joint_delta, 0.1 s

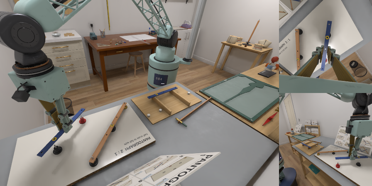R joints 18 53 65 0 63 -17, 960 -299 103, -2 1 -100, -2 -100 -1, 17. Torso joints 37. Base. Camera 1213 64 512, -79 -19 -58, -26 97 3

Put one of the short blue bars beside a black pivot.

R501506501497482492483 B500500500
